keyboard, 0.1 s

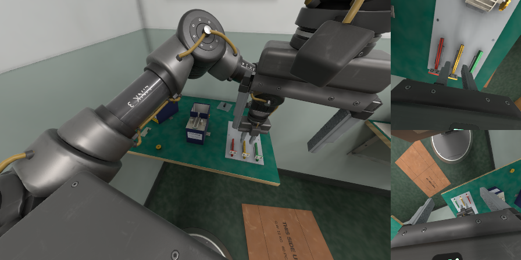R 130 157 152, 0 100 0, -90 0 44, 110. L 230 450 376, 0 100 -1, 99 0 -16, 28. Base. Head 26 45. Camera 520, 0 71 70, 100 0 0

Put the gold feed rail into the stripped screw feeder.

L> d2 f3 s1 e1
